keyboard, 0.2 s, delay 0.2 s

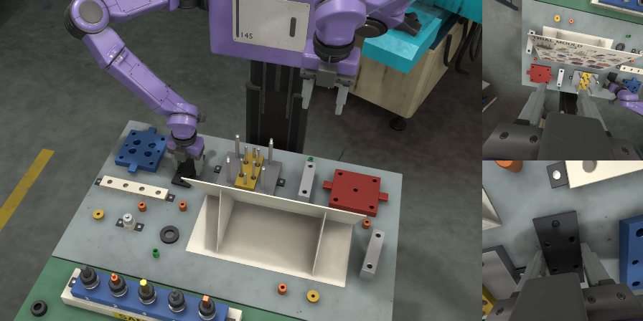R -156 1132 927, 0 100 0, -95 0 31, 58. L 156 649 690, 0 100 0, -97 0 26, 52. Base. Camera 1975, 0 77 64, 100 0 0

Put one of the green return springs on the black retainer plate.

R> d25 r41 s4 q1 x10 L> d2 f42 w23 i1 x20
